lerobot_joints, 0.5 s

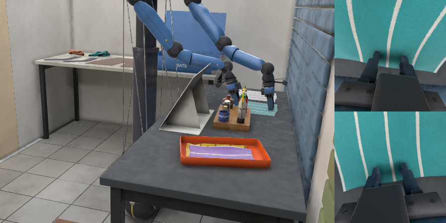R joints -49 32 48 -8 -60 21, 503 225 18, 33 19 -92, 50 -87 0, 46. L joints 9 39 37 -5 -66 -157, 672 321 16, 18 10 -98, -50 87 0, 46. Torso joints 735. Base. Camera 1791 -1415 568, -73 62 -29, 64 77 4
{"right_j1.pos": -48.6, "right_j2.pos": 32.2, "right_j3.pos": 48.3, "right_j4.pos": -8.1, "right_j5.pos": -59.5, "right_j6.pos": 21.4, "right_grip.pos": 48, "left_j1.pos": 8.5, "left_j2.pos": 39.3, "left_j3.pos": 37.3, "left_j4.pos": -4.8, "left_j5.pos": -65.5, "left_j6.pos": -157.0, "left_grip.pos": 49, "t1.pos": 735.4, "forward.pos": 0.0, "left.pos": 0.0, "turn_left.pos": 0.0}

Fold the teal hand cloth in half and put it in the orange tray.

{"right_j1.pos": -48.7, "right_j2.pos": 32.8, "right_j3.pos": 46.8, "right_j4.pos": -8.3, "right_j5.pos": -58.8, "right_j6.pos": 22.0, "right_grip.pos": 36, "left_j1.pos": 8.6, "left_j2.pos": 39.9, "left_j3.pos": 35.6, "left_j4.pos": -4.8, "left_j5.pos": -64.3, "left_j6.pos": -157.0, "left_grip.pos": 37, "t1.pos": 735.0, "forward.pos": 0.0, "left.pos": -0.1, "turn_left.pos": 0.0}
